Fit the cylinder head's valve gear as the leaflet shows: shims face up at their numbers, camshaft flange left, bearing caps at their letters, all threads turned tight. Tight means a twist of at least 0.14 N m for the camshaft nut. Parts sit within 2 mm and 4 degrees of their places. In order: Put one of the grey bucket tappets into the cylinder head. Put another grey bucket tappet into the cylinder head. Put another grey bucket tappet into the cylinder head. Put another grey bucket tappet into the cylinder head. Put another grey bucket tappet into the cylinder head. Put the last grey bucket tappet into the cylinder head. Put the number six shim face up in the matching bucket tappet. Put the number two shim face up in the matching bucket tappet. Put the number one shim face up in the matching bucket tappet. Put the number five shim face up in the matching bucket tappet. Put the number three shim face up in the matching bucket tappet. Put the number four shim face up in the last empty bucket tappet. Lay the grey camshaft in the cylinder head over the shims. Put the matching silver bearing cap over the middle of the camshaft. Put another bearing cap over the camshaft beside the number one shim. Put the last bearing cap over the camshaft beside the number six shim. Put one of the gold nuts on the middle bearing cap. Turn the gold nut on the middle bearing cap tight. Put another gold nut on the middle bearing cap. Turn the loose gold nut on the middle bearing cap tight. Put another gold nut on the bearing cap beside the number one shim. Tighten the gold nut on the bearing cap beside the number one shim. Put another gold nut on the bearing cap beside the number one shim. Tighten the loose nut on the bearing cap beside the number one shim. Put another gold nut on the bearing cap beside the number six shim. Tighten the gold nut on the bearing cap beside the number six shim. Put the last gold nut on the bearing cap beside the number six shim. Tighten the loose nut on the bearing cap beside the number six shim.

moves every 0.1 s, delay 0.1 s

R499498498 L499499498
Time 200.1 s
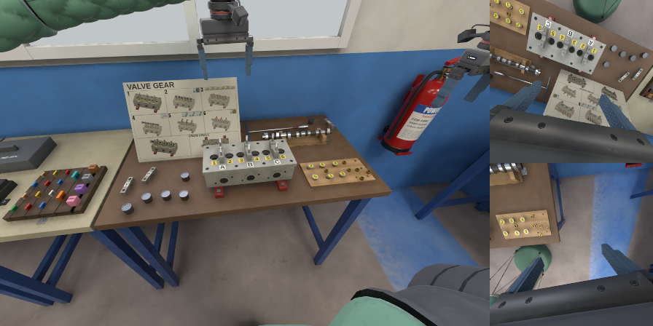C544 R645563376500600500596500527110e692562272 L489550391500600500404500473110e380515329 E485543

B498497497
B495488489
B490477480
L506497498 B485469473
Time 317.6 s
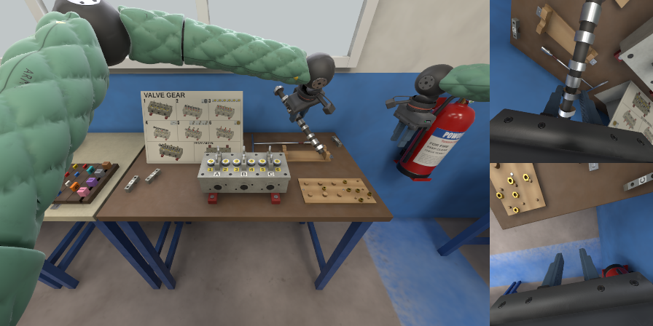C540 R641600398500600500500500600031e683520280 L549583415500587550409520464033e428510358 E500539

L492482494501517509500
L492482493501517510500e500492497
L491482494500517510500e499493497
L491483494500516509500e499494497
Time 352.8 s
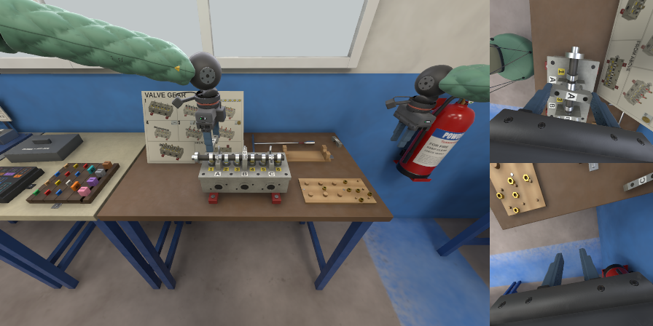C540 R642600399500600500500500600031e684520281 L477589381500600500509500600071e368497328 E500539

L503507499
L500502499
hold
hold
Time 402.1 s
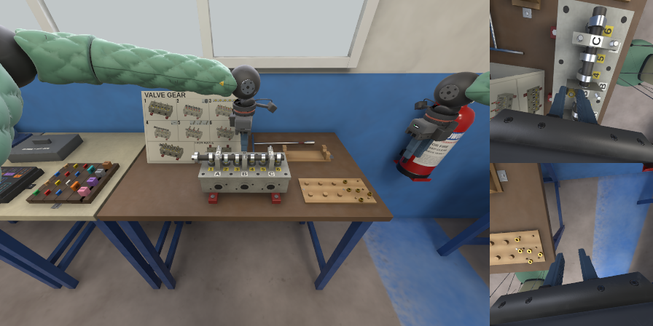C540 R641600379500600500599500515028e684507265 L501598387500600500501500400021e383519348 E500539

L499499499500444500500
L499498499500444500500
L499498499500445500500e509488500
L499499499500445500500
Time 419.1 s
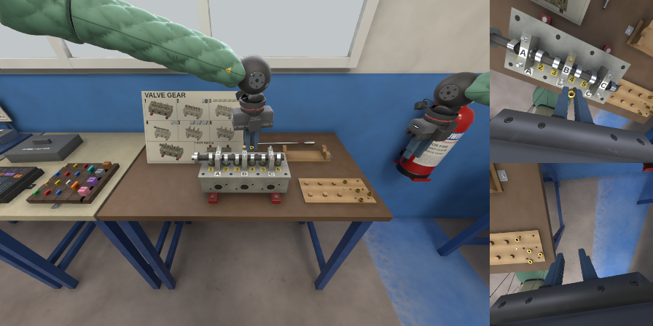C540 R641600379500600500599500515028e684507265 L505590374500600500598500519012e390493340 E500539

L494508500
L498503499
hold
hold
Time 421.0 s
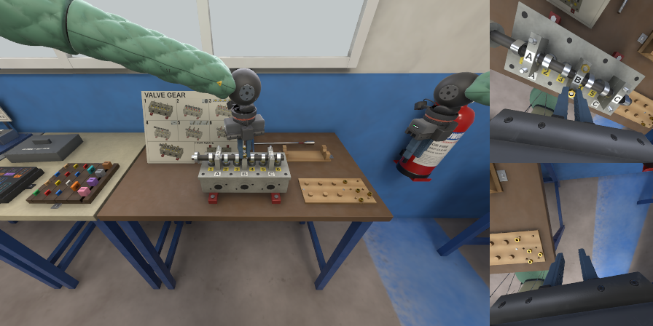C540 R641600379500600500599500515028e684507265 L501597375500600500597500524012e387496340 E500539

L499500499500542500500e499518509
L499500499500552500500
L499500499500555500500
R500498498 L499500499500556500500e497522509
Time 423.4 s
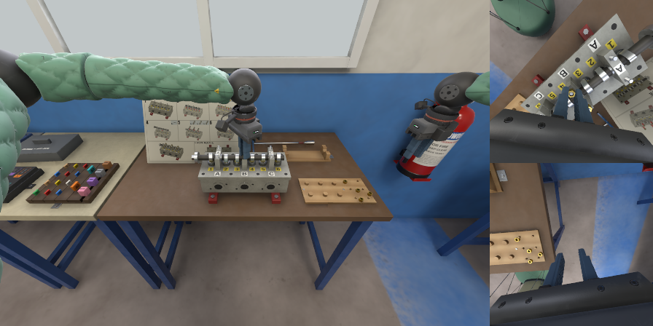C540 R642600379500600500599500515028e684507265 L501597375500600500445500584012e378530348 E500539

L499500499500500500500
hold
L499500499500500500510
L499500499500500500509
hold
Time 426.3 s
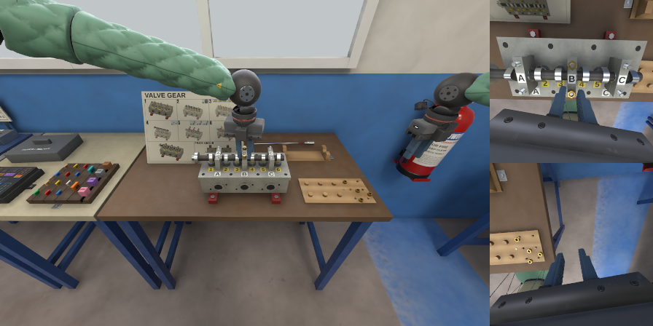C540 R642601379500600500599500515028e684507265 L501598375500600500599500490021e385502342 E500539

L499498499500445500500
L499498499500444500500e515481497
L499498499500443500500
L500498499500448500500
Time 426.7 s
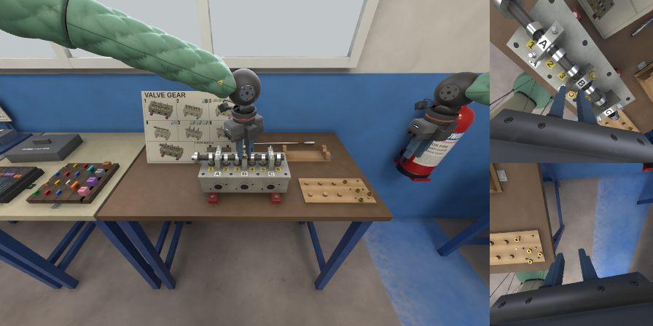C540 R642600379500600500599500515028e684507265 L501597375500600500576500565021e389493339 E500539

L499499499500467500500
hold
L499498499500498500500
L499498499500500500479
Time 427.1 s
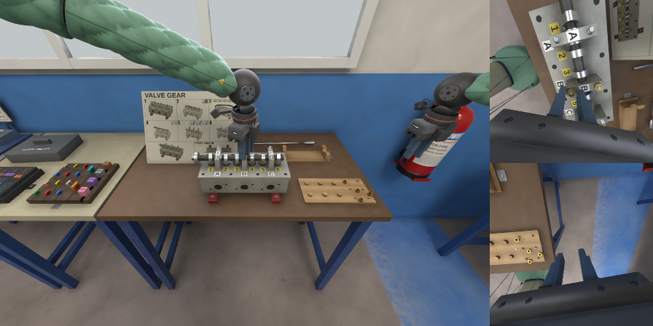C540 R641600379500600500599500515028e684507265 L501598375500600500545500589021e393487337 E500539

hold
hold
hold
L499499499500504500500
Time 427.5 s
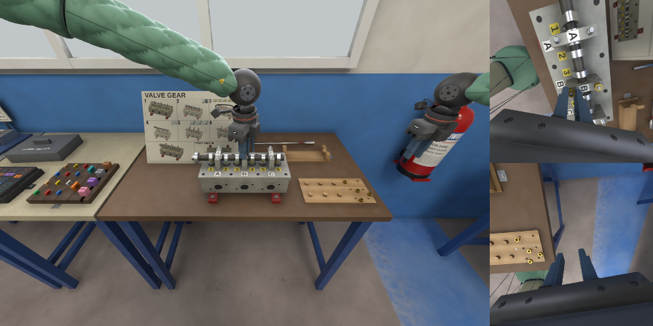C540 R641600379500600500599500515028e684507265 L501597375500600500545500589012e393487337 E500539

L499499499500522500500
L499499499500542500500e494520510
L499499499500553500500
L499499499500556500500
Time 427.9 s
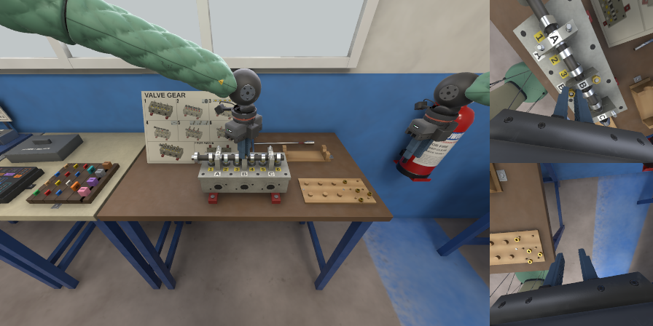C540 R641600379500600500599500515028e684507265 L501597375500600500577501564012e391490338 E500539

L499499499500555499500e493525511
L499499499500555499500
L499499499500555499500
L499499499500555499500e496523509
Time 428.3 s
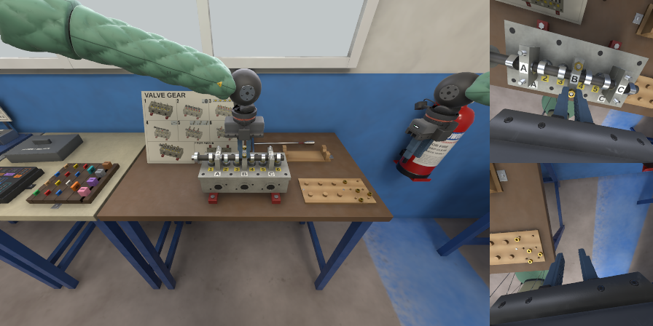C540 R641600379500600500599500515028e684507265 L501597375500600500600500491012e386499341 E500539

L499499499500556500500
L499499499500555500500
L499499499500554499500e497521508
L499499499500556499500
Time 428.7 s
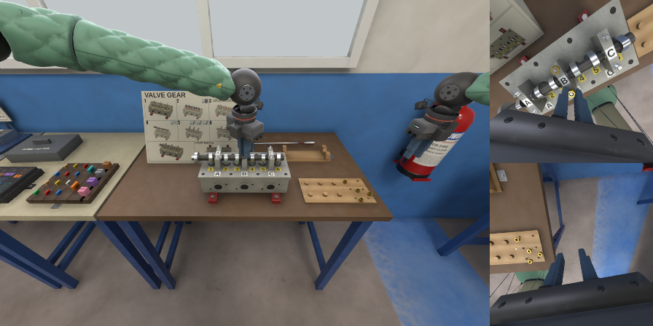C540 R641600379500600500599500515028e684507265 L501597375500600500563500422012e383507344 E500539

L499499499500555500500
L499499499500556500500e500518507
L499499499500554500500
L499499499500554500500e500516506
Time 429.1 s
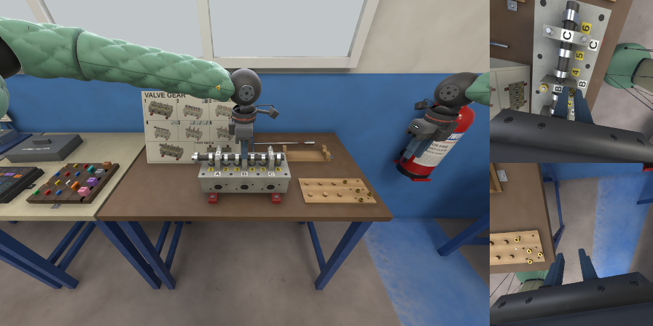C540 R641600379500600500599500515028e684507265 L501597375500600500488500401012e381514345 E500539

L499499499500556499500
L499499499500555499500e500515505
L499499499500555500500
L499499499501554500500
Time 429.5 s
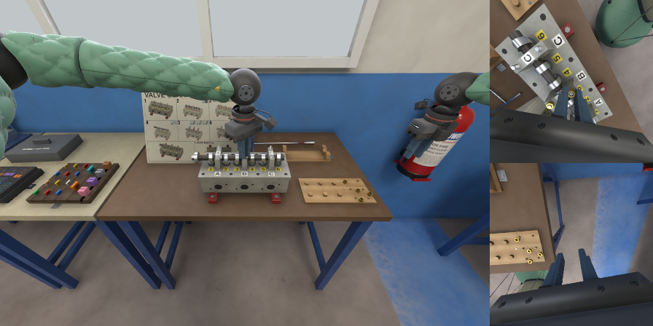C540 R642600379500600500599500515028e684507265 L501597375500600500420500439012e380519346 E500539

L499499499500554500500e500514505
L499499499500555500500
L499499499500555500500
L499499499500555500500e502514505
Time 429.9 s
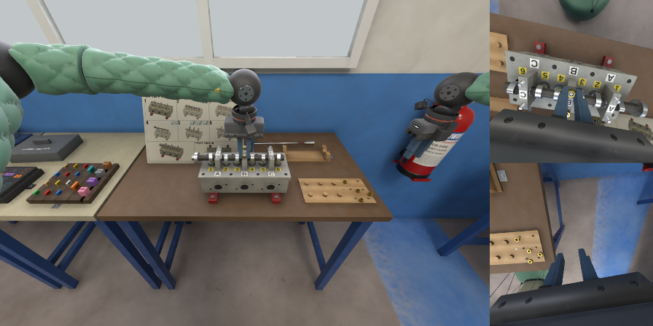C540 R641600379500600500599500515028e684507265 L501598375500600500401500514012e379524348 E500539

L499499499500555500500
L499499499500552500500e502511504
L499499499500533500500
L499499499500513500500
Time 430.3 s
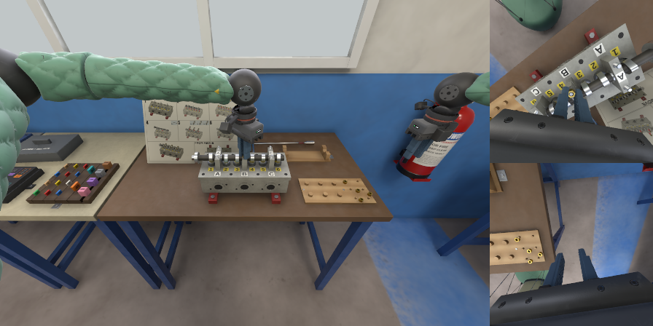C540 R642600379500600500599500515028e684507265 L501598375500600500436500577012e378529348 E500539

hold
hold
L499499499500500500510
L499499499500500500509
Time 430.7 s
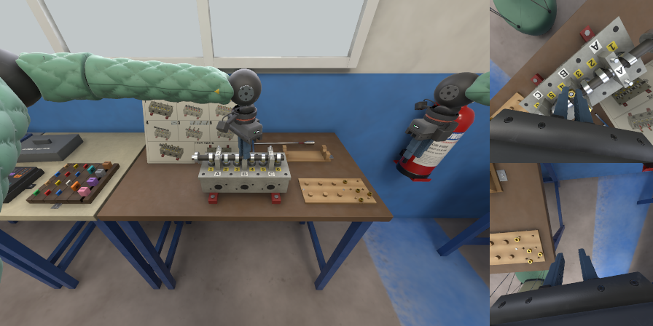C540 R642600379500600500599500515028e684507265 L501598375500600500440500580012e378529349 E500539

hold
hold
L499498499500496500500
L499498499500477500500
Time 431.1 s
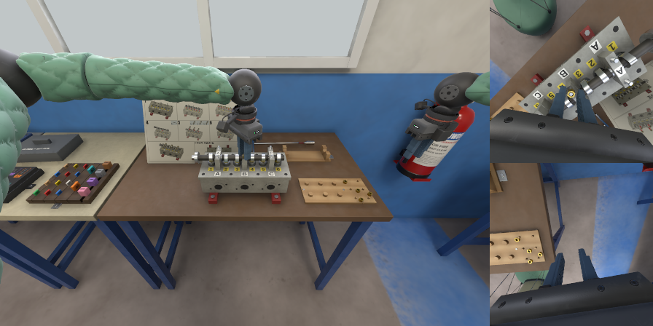C540 R642600379500600500599500515028e684507265 L501598375500600500440500580021e378529348 E500539

L499499499500457500500e504495501
L499499499501447500500
L499499499501444500500e504490500
L499498498500445499500
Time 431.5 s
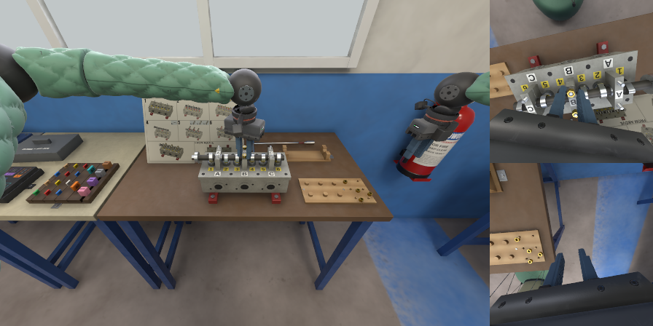C540 R642600379500600500599500515028e684507265 L501598375499600500405499532021e379527348 E500539

L499498499500444499500e505491500
L499499499500444500500
L500498499500444500500e507490501
L500499499500443500500
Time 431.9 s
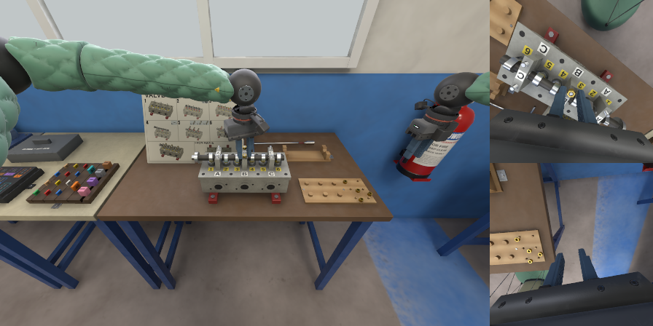C540 R642600379500600500599500515028e684507265 L501598375500600500412500453021e379522347 E500539

L499499499500445500500e506490500
L498499499500444500500
L499498499500443499500e506488499
L499498499500445500500
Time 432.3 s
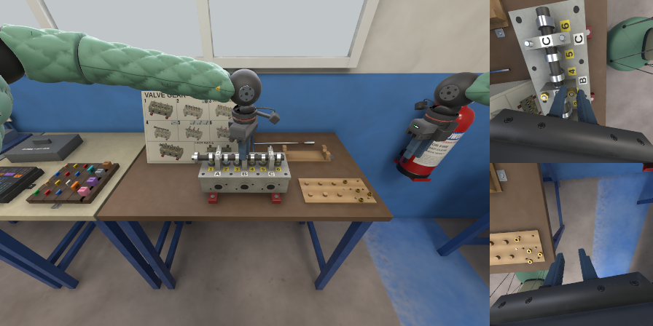C540 R642600379500600500599500515028e684507265 L501598375500600500472500404021e381517346 E500539

L499498499500444500500
L499499498500445500500e508489499
L499499499500444500500
L499498499501444500500e510486499
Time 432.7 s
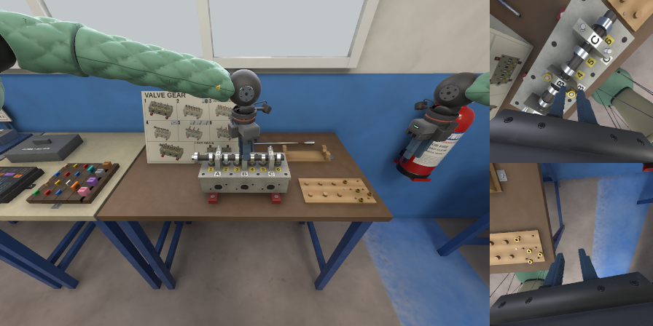C540 R642600379500600500599500515028e684507265 L501598375500600500550500413021e382511345 E500539

L499498499500444500500
L499498499500444500500e511484498
L499499499500445500500
L499498499500444500500
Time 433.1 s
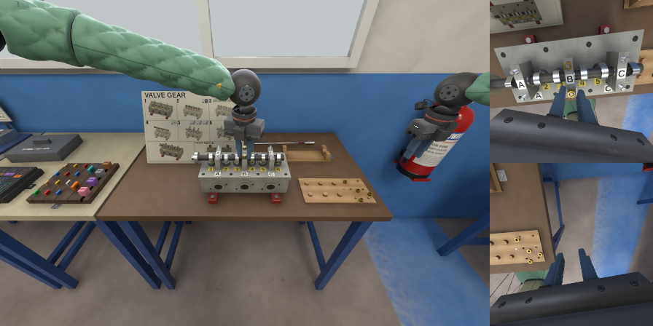C540 R642600379500600500599500515028e684507265 L501598375500600500597500476021e385504343 E500539

L499498499500443500500e514483498
L499499499500445500500
L500498499500444500500
L499499499500444500500e517481496
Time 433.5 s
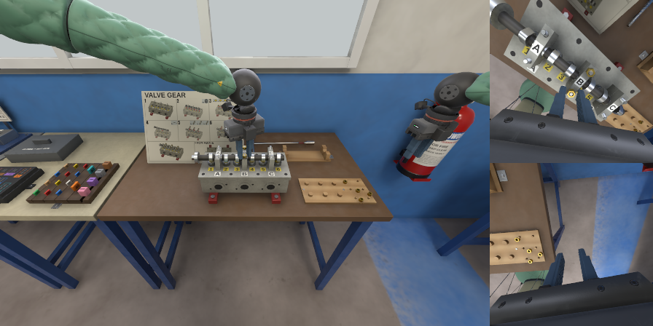C540 R642600379500600500599500515028e684507265 L501598375500600500584500553021e388495340 E500539

L499498499500448500500
L499498499500466500500
L499498499500486500500
L499499499
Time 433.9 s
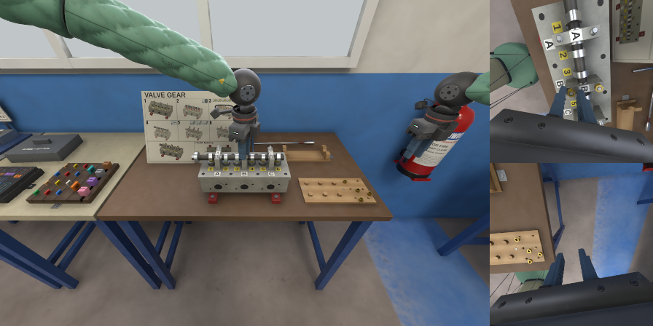C540 R641600379500600500599500515028e684507265 L501597375500600500539500592021e393487337 E500539

L498499499500501500479
hold
hold
hold
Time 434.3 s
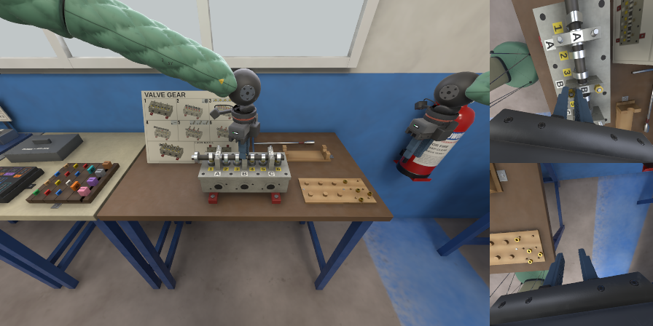C540 R641600379500600500599500515028e684507265 L501597375500600500540500592012e393487337 E500539

L500498499500503500500
L500499499500522500500
L500499498500543500500
L500499498500554500500e492525512
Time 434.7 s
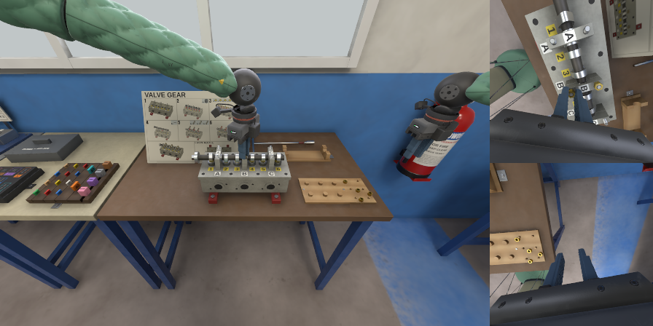C540 R641600379500600500599500515028e684507265 L501597375500600500558500581012e392488338 E500539

L500499498500555499500
L500499498500556499500
L499499498500556499500e494525511
L499499498500556499500
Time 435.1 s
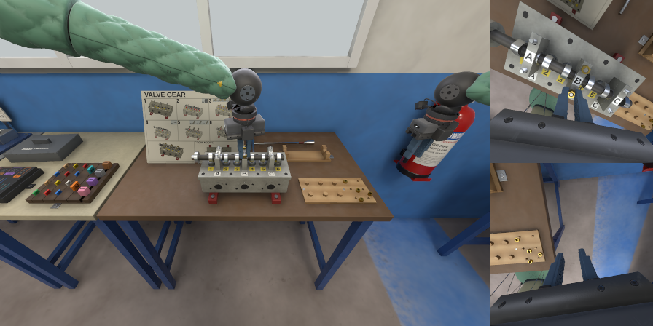C540 R642600379500600500599500515028e684507264 L501597375500600500599500516012e387497341 E500539

L499499498500557500500
L499499498500557500500e497523509
L499499498499557500500
L499499498499556500500
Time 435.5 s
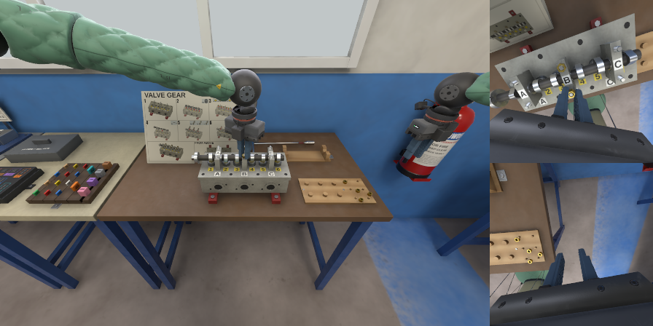C540 R641600379500600500599500515028e684507265 L501598375500600501580500440012e384505343 E500539

L499499498500556500500e498521508
L498499498500555500500
L498499499500557500500e498517506
L498499499499556500500
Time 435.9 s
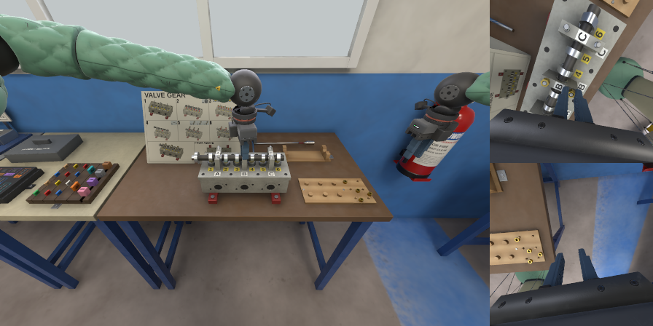C540 R641600379500600500599500515028e684507265 L501598375500600501512501401012e381513345 E500539

L498499499499556500500e499517506
L498499499500556500500
L498499499500556500500
L498499499500556500500e502517506
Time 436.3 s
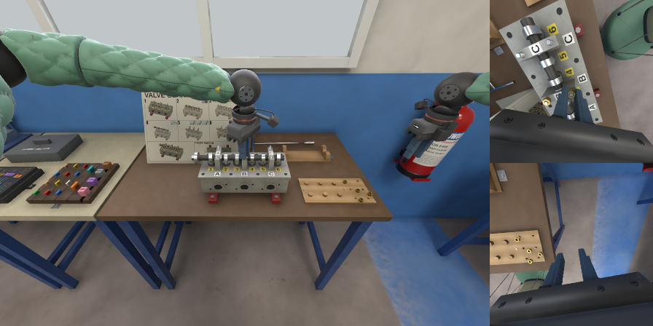C540 R641600379500600500599500515028e684507265 L501598375500600500436500423012e380518346 E500539

L498499499500556500500
L499499500500555500500e502513505
L499499500500555500500
L499499500500555500500e502513505
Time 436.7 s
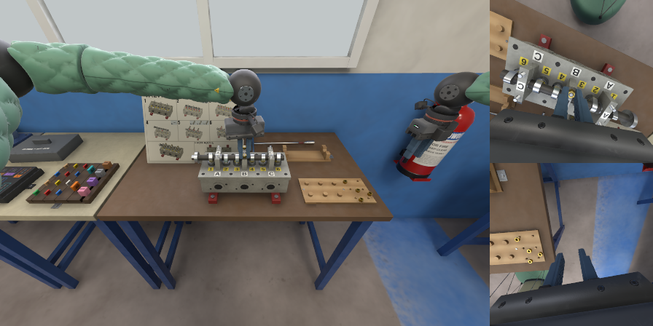C540 R641600379500600500599500515028e684507265 L501598375500600500400500493012e379524347 E500539

L499499500500556500500
L499499500501555500500e501512504
L499499500501552500500
L499499500500533500500
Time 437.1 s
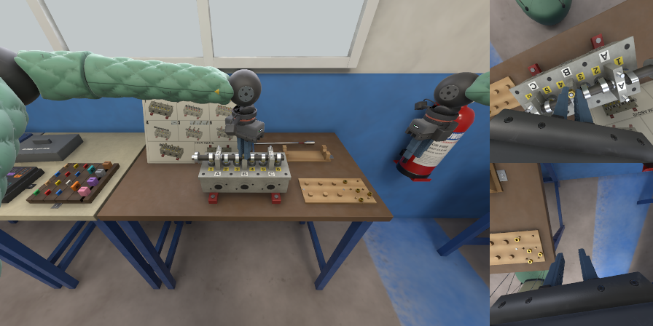C540 R642600379500600500599500515028e684507265 L501598375500600500425500566012e378528348 E500539

L499499500500513500500
hold
hold
L500499499501500500510
L500499499501500500509
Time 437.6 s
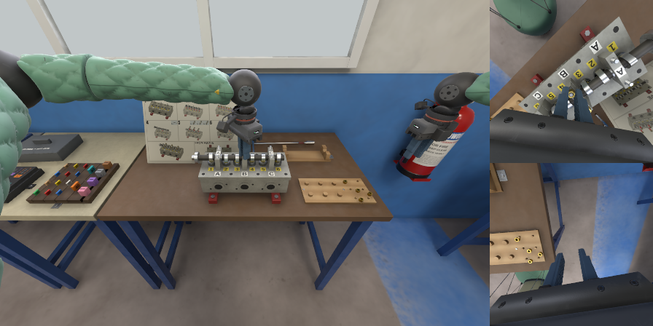C540 R642600379500600500599500515028e684507265 L501598375500600500440500580012e378530349 E500539

hold
L499498499500499499500
L499498499500496499500
L499498499500477500500e505497502
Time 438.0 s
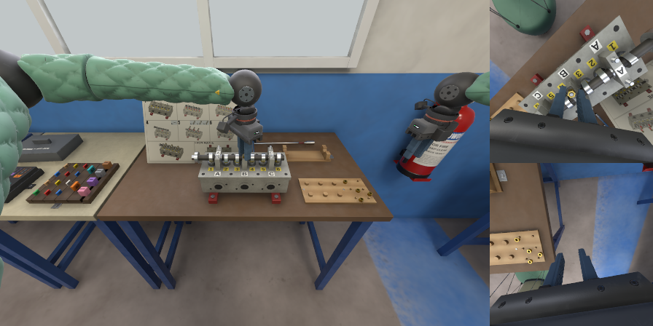C540 R642600379500600500599500515028e684507265 L501598375500600500440500580021e378530349 E500539

L499499499500457500500
L499498499500446500500e506492501
L499499499500444500500
L499498499500445500500e507491501
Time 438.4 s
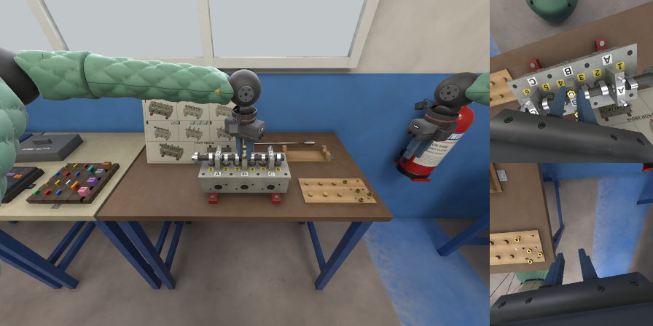C540 R642600379500600500599500515028e684507265 L501598375500600500409500540021e378527348 E500539

L499499499500445500500
L499499499500445500500e505490500
L499499499500444500500
L499498499500444500500
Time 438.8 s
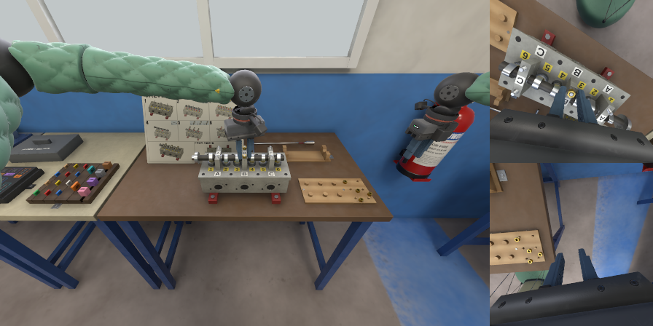C540 R642600379500600500599500515028e684507265 L501598375500600500407500462021e379523347 E500539

L499498498500444500500e506490500
L499498499501445500500
L499498499501444500500e507489500
L499499499500444499500e508490500
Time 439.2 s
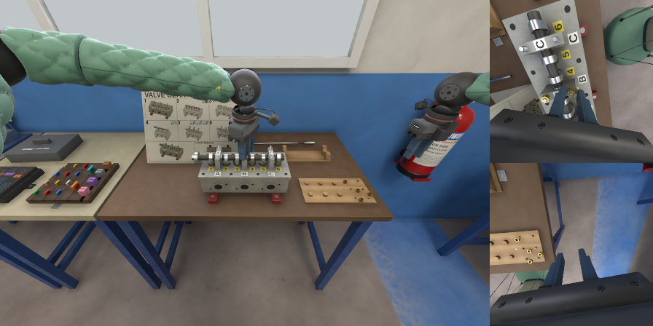C540 R642600379500600500599500515028e684507265 L501598375499600500463500407021e381517346 E500539

L499499499500444499500
L499498499500444500500e507487499
L499498499500444500500
L499498499500444500500e510486499
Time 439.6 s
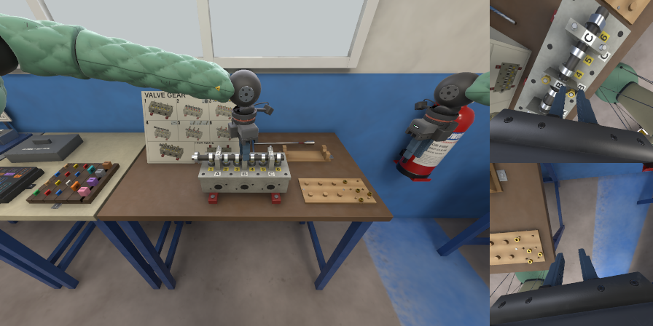C540 R642600379500600500599500515028e684507265 L501598375500600500541500409021e382511345 E500539

L499499498500444500500
L499498499500444500500
L499499499500445500500e512485499
L499499499500445500500
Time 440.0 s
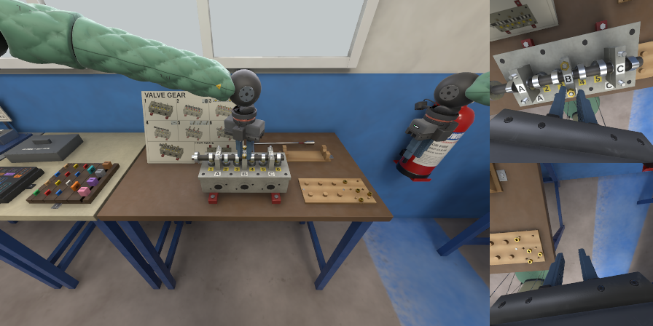C540 R642600379500600500599500515028e684507265 L501598375500600500594500467021e384505343 E500539

L499498499500443500500
L499498499500443500500e514483497
L499498499500444500500
L499498499500445500500
